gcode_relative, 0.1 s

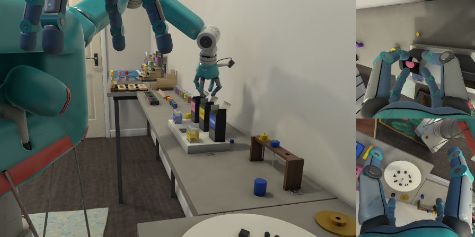R 295 -141 324, 0 0 -100, 0 100 0, 126, tips 0 -73 123, 72 0 123, 0 72 123, -72 0 123. L 375 643 150, -1 41 -91, 91 -38 -18, 34, tips 0 24 123, 24 0 123, 0 -24 123, -24 0 123. Base. Camera 424 -423 321, -14 96 -25, 99 15 1

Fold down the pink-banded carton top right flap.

T2 G91 G1 X-2.8 Y7.2 Z-0.6 A0.0 B0.0 C0.0 S34.3
